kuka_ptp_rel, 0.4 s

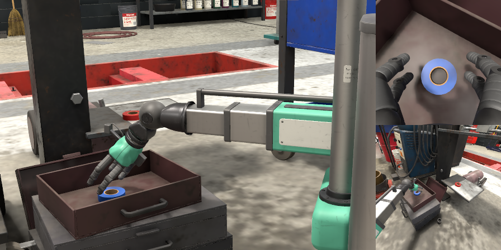R joints -86 82 82 0 -51 90, 101 796 294, 4 62 -78, 100 -6 0, 91, tips 19 -54 147, 18 53 147, -18 54 146, -18 -54 146. Torso joints 156. Camera -1083 115 827, 90 33 -28, 34 -94 -3

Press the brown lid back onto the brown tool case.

GRIP(91.8)
SET_torso({t1 40.0})
